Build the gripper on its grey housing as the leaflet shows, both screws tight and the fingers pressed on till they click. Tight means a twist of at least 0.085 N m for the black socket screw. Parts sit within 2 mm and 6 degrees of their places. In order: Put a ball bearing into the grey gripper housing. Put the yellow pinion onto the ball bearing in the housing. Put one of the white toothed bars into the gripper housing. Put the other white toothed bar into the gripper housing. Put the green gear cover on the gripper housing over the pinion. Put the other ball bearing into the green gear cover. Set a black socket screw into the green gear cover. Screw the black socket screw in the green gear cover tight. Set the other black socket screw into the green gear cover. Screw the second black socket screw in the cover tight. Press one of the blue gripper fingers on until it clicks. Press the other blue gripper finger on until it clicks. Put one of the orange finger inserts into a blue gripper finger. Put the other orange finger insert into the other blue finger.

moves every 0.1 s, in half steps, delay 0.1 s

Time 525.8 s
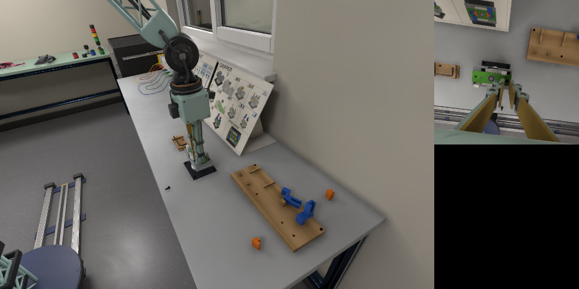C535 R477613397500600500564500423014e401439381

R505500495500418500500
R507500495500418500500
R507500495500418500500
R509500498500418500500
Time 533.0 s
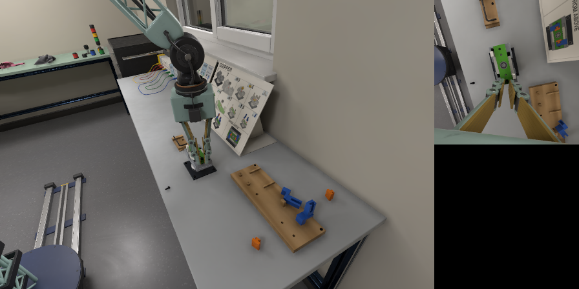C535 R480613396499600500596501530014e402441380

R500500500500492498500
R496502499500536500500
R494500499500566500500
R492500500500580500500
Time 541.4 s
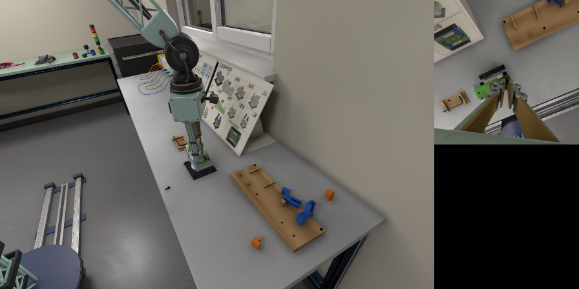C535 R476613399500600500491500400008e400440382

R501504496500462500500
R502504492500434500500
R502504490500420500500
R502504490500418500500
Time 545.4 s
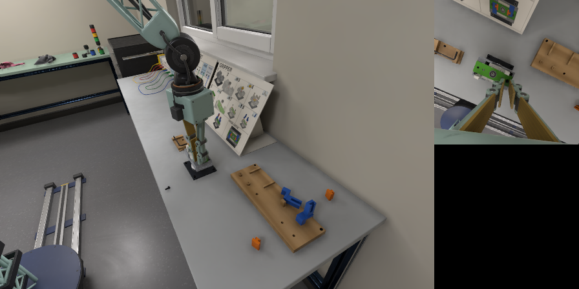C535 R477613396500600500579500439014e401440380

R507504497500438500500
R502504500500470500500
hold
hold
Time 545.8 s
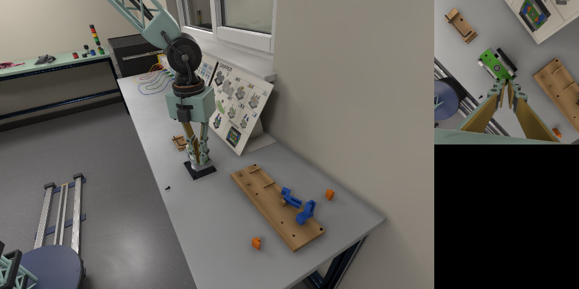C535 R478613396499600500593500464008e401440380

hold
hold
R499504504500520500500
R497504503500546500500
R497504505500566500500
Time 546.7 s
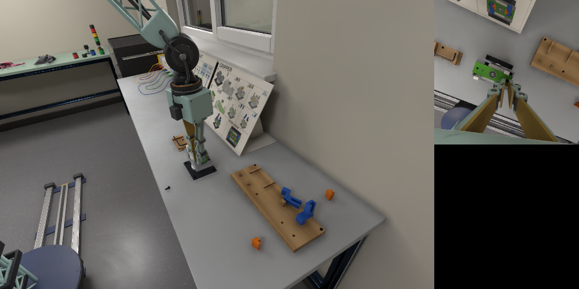C535 R476613397501600499557499418008e400439381

R499504506502572502500
R500504508500572502500
R501504506502572502500
R501504504502554500500
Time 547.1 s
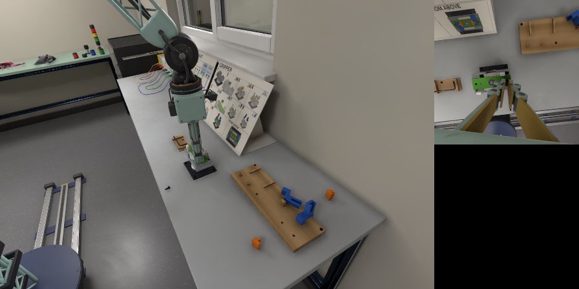C535 R476613399499600499502499400008e400440382

R500504502502528498500
R500504500
hold
R500500500500500500500
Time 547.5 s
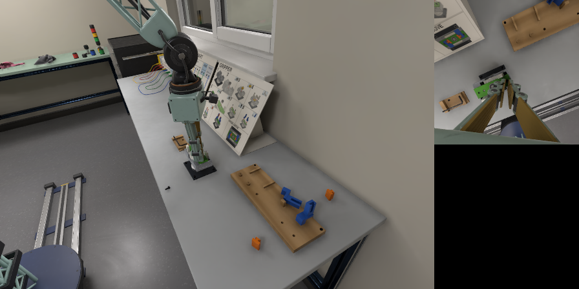C535 R476613399501600500491500400008e400439382

hold
hold
hold
hold
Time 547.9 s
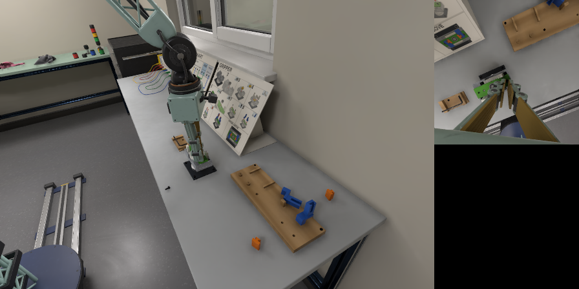C535 R476613399501600500492500400008e400439382

R500500500500500498500
hold
hold
hold
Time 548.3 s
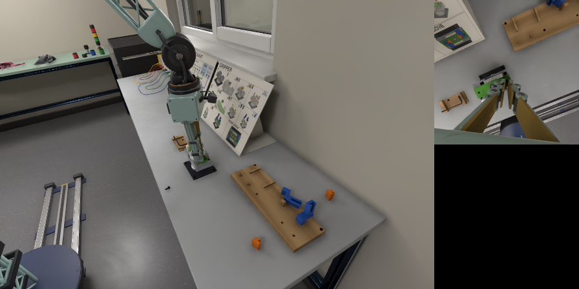C535 R476613399502600500492500400008e400438382

R500500500500500502510
R500500500500502500506
hold
hold
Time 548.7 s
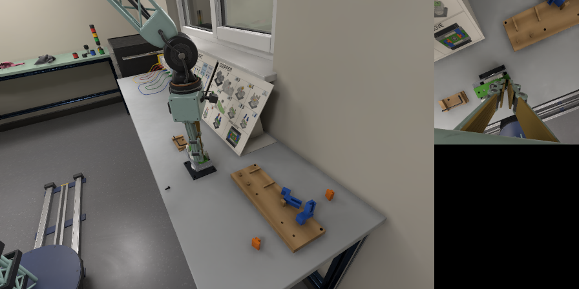C535 R476613399501600500491500400014e400439382

R500502500500492500500
R501502496500466502500
R502504492500440502500
R502504492500428502500
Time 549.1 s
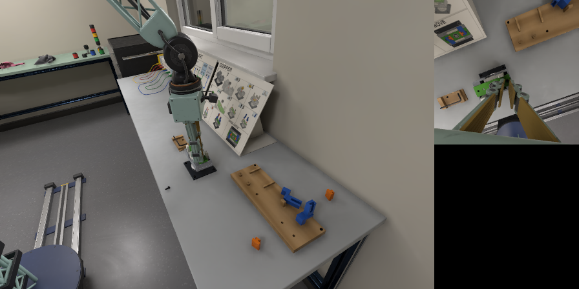C535 R476613399500600500508500400014e400439381

R501504494500436500486
R501504496500462500500
hold
hold
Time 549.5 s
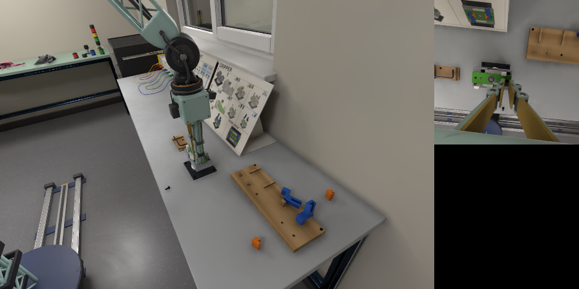C535 R476613398500600500544501410009e401440381

R498502500498510500500
R497502503498538500500
R497502505500564500500
R499504506500574500500
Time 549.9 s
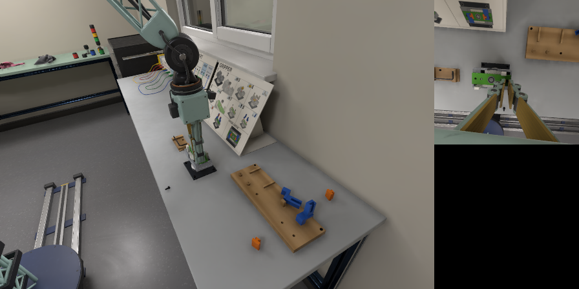C535 R476613398501600499528499404008e400439382

R501502504502566502500
R502504502502540502500
hold
hold
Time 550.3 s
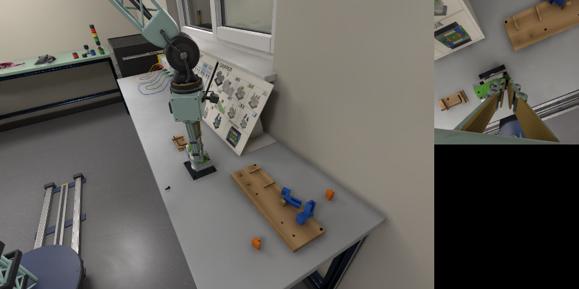C535 R476613399499600500491500400008e401440382

R500500500500500500500
hold
hold
hold
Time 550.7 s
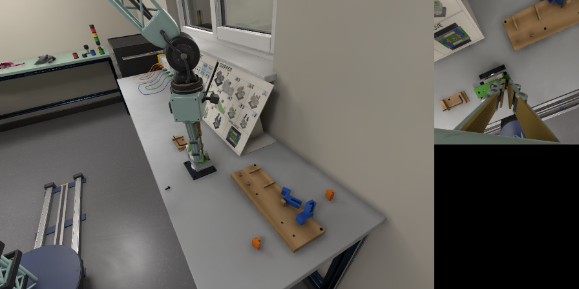C535 R476613399499600500492500400008e401440381

hold
R500500500500500500510
R500500500500500500506
hold
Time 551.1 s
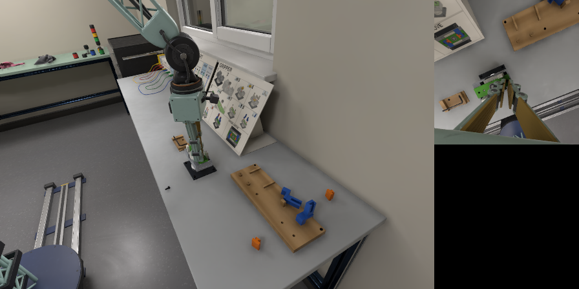C535 R476613399500600500492500400013e400439382

hold
R500498500500502500500
R500492500
R500482500500504500500
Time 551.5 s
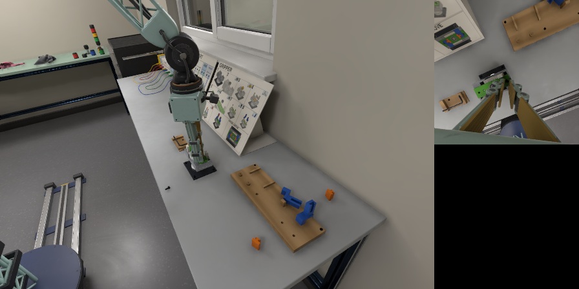C535 R476613399500600500491500400014e400439382

R498470498500506500500
R495470497500516500516
R489482494500532500500
R484496490500548500500
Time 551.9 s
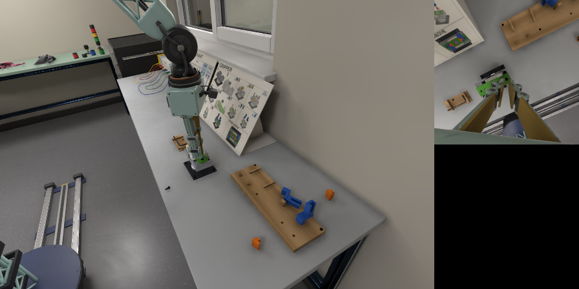C535 R475607398500600500482500402015e397435381

R480506487500560500500
R476510487500566502500
R478512489500566502500
R478512489500566500500
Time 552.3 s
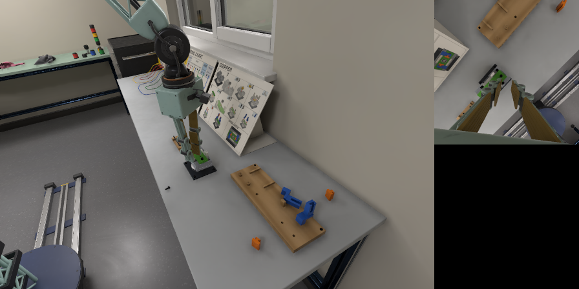C535 R471609396500600500441500419030e397433380

R476512489500566500500
R476514487500566500500
R476514487500564502500
R478512487500564502500
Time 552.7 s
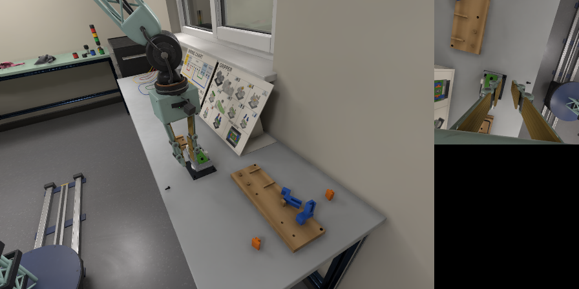C535 R466611393500600500410500457030e396432379

R478512487500566500500
R478512487500566500500
R476512487500566500500
R478512487500566502500
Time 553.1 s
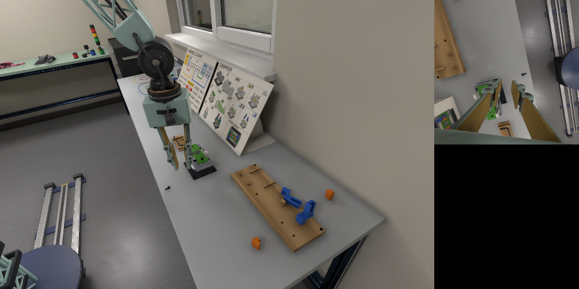C535 R461614391501600500400501504030e396431377

R476512487500566502500
R478512487500564500500
R476512487500566500500
R476512489500566500500
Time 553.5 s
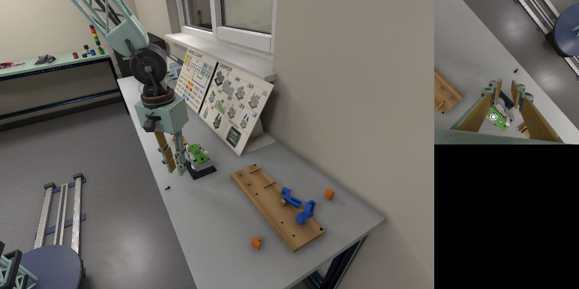C535 R456617388500600500414500551030e396431376

R478512489500564502500
R478514489500560502500
R484520490500550500500
R487528493500534500500
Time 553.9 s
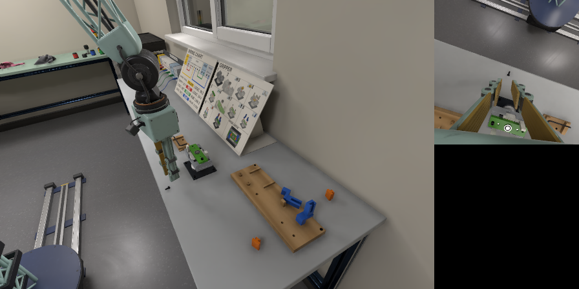C535 R451620385500600500450500586030e396432375

R495532497500516500500
R498528500
R500518500
hold
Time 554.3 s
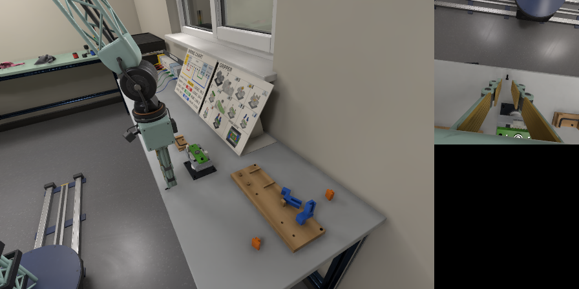C535 R450626385500600500456500590030e399435375

R500502500
hold
hold
hold
R502506500500500502488
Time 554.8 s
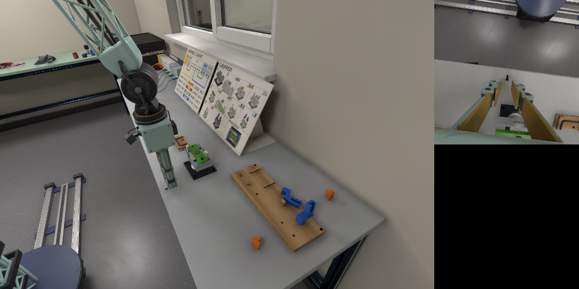C535 R450626385500600500456500590030e399436375

R502512500
R502520500
R498520500498498500500
R500518500
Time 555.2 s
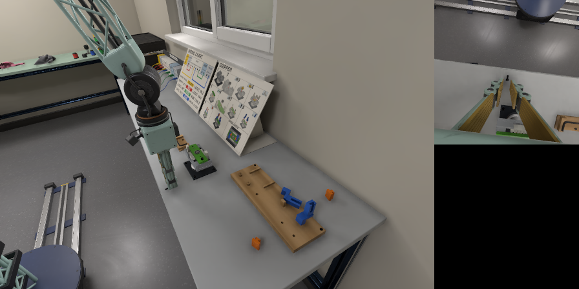C535 R451629385499600500456500590018e401439376

R500510502
R500504500
hold
hold
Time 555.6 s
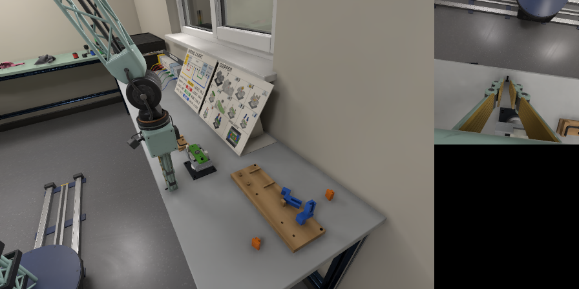C535 R451631385500600499455500589018e402440377

hold
R500500500500500500482
hold
hold
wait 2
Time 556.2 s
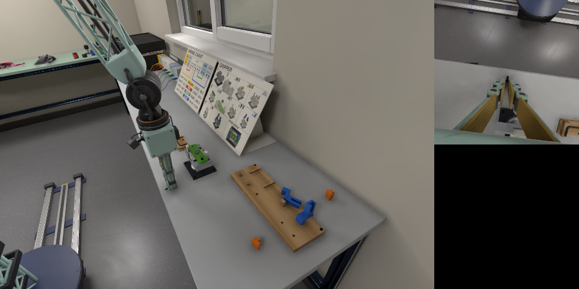C535 R451631385500600499455500589009e402440376

hold
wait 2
R500492500
R500484500
R500464500
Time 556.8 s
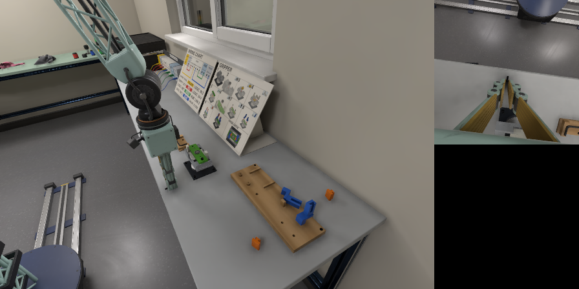C535 R451629385500600499455501589008e401438376

R500446500
R500422500
R500406500
R500398500502498502500
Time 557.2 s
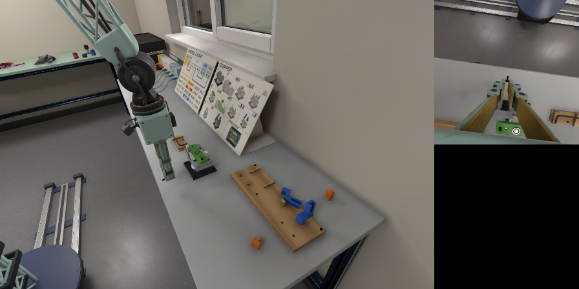C535 R451614385501600499455501589008e393427375

R502406502502492502500
R503434505500476502500
R504464509500460502500
R508488512500444502500
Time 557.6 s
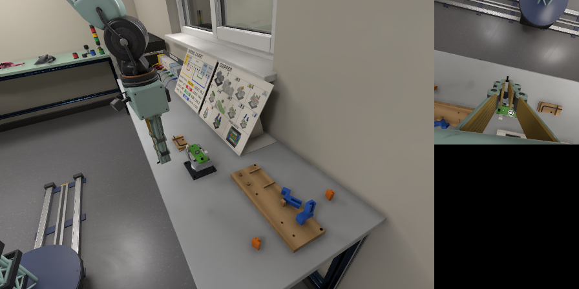C535 R451599386501600500441500581008e385417374

R508496512500436502500
R507502514500432500500
R507500514500432500500
R509500514500434500500
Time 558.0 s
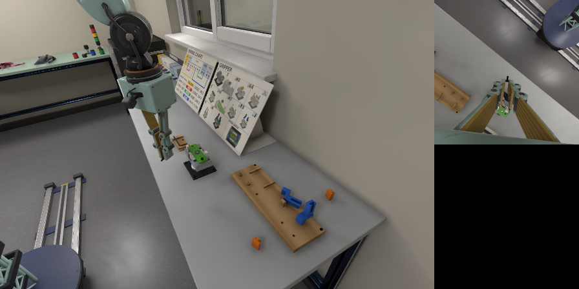C535 R452599389500600500410500543008e385418376

R510500512500434500500
R508500512502432500500
R505500513502432498500
R507500514502432498500
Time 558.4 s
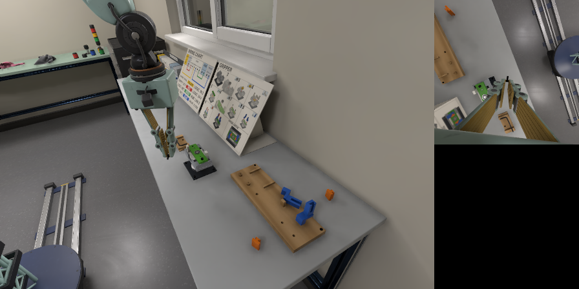C535 R454599391500600500400500493008e386419377

R507500514500432500500
R507500514500432500500
R507500514500434500500
R507500514500432500500
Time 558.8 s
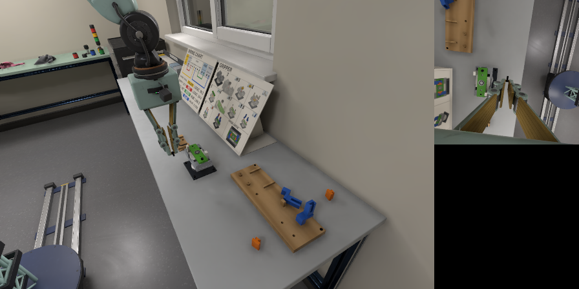C535 R456599394500600500416500446008e386420379

R507500514500432500500
R507500514500432500500
R508500512500432498500
R508502512500432498500
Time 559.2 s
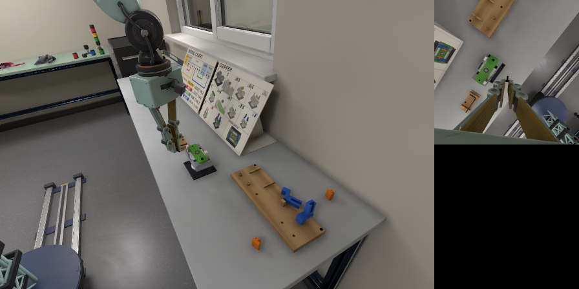C535 R457599397500600500453500412008e387421380

R507500514500432500500
R507500514500432500500
R507500514500432500500
R507500514500432500500
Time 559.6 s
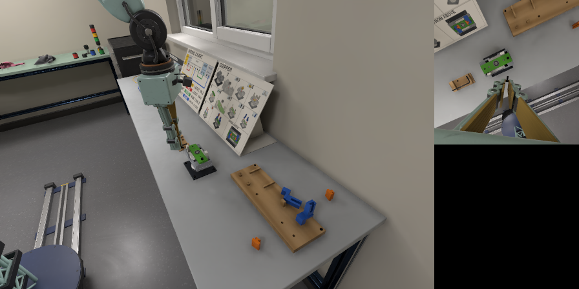C535 R459599400500600500503500400008e387422382

R507500514500432500500
R507500514500432500500
R507500514502432500500
R508500512502432500500
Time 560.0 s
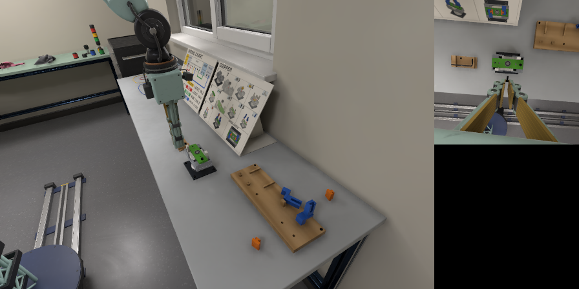C535 R460599403500600500551500414008e388423384

R508500512500432498500
R507500514500432498500
R507500514500432498500
R507500514500432500500
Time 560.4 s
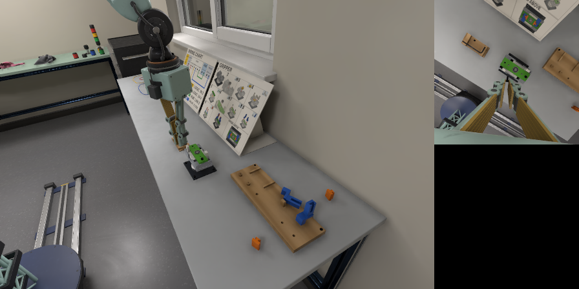C535 R462599406500600500587500450008e388424385

R507500514500432500500
R507500514500432500500
R507502514496436499500
R506502518484450499500
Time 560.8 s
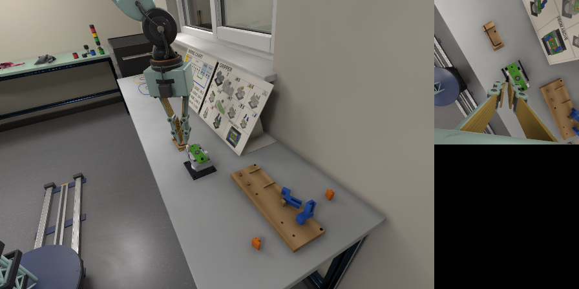C535 R464599409500600499600500497008e389426387

R505502522470464497500
R505502524454480496500
R505502522444494492500
R507504524437500488500
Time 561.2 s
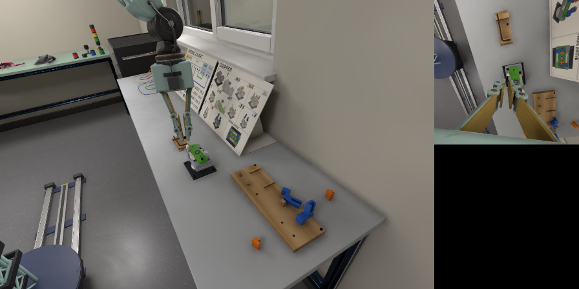C535 R464600413503597474599501515008e388432403

R507504526429500486500
R509508526427500486500
R509510524429498486500
R505508522434496485500
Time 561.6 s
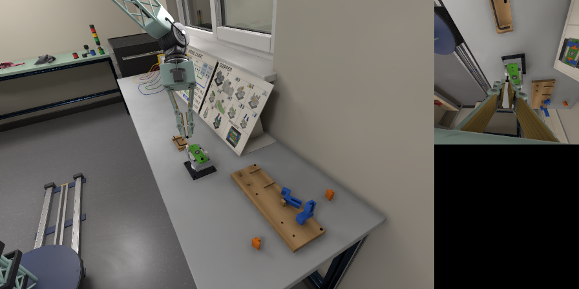C535 R466601418508575435599502514008e389453429

R504508519438496486500
R504510517441498487500
R507514516443498488500
R505516513445498488500
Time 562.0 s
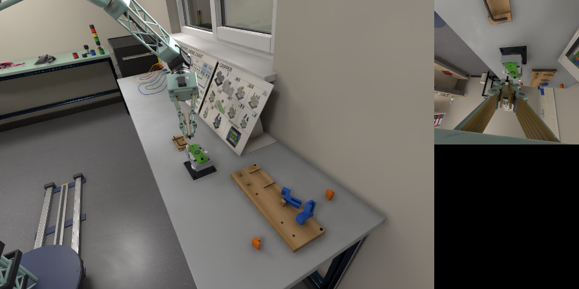C535 R467602422512545411599501514008e390481446

R503522513451498489500
R501530506467498493500
R500532502480496496500
R500524500
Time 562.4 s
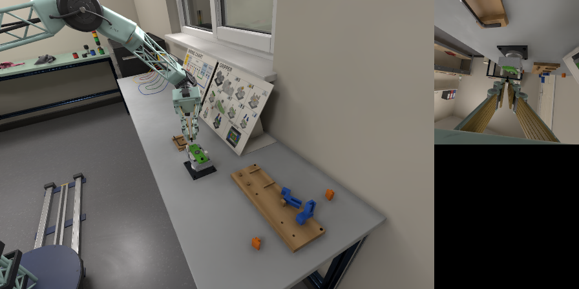C535 R468608423514522403599501515008e391505453

R500514502498498498500
R500504500
hold
hold
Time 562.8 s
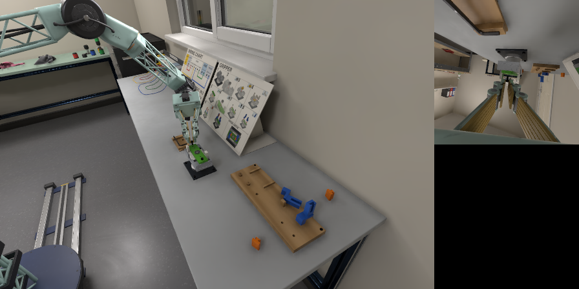C535 R468610424515521403599500516008e391507454

hold
hold
R500502498
R500506498
R500508498502500498500
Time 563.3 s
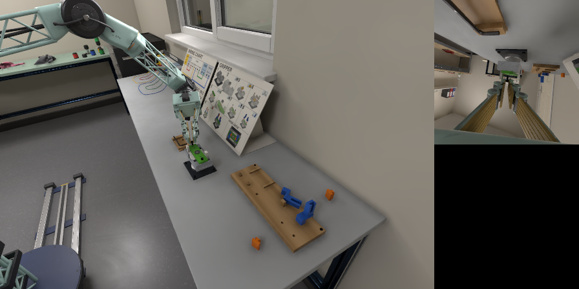C535 R468610423515521403599500515008e391507453

R500508500
R498510500
R500512500
R500512500
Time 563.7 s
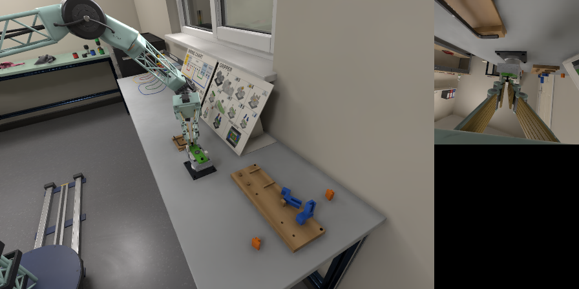C535 R468611423515521403599499515008e391508453

R500500500
hold
hold
hold
